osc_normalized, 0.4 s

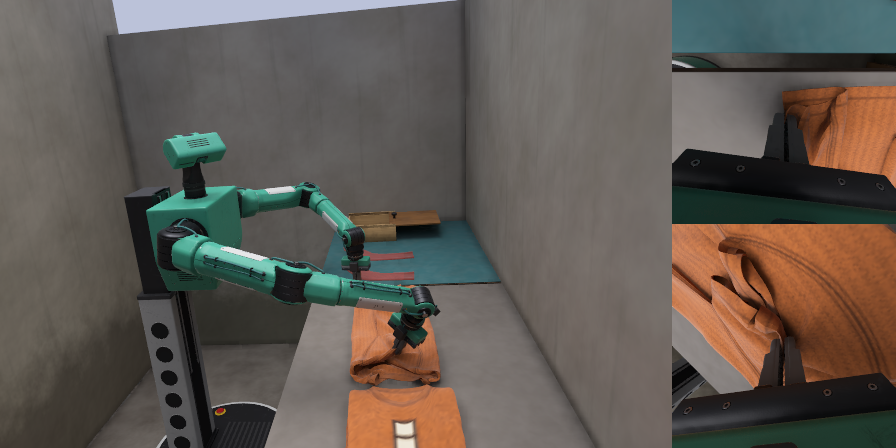R 715 -228 38, -35 30 -89, 68 -57 -46, 4. L 565 269 37, 1 1 -100, 98 -17 1, 2. Base. Camera 722 -1559 840, -12 95 -28, 99 10 -8

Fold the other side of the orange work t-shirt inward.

[0.000, 0.000, 0.000, 0.000, 0.000, 0.000, 0.97, 0.033, 0.037, -0.029, 0.000, 0.000, 0.000, 0.98, 0.000, 0.000, 0.000]
